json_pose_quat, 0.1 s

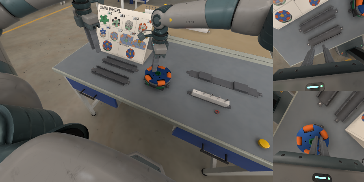R 601 165 92, 0 0 -100, 86 52 0, 9. L 510 475 184, 0 0 -100, -30 -95 0, 35. Base. Camera 122 37 525, 54 27 -80, 45 -89 0
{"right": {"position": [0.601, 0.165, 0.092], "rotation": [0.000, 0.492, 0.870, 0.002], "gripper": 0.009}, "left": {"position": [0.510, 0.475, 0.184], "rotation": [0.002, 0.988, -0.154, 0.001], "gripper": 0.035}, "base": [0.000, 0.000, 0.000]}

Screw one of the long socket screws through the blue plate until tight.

{"right": {"position": [0.600, 0.166, 0.093], "rotation": [0.000, 0.550, 0.835, 0.001], "gripper": 0.000}, "left": {"position": [0.510, 0.475, 0.183]}}
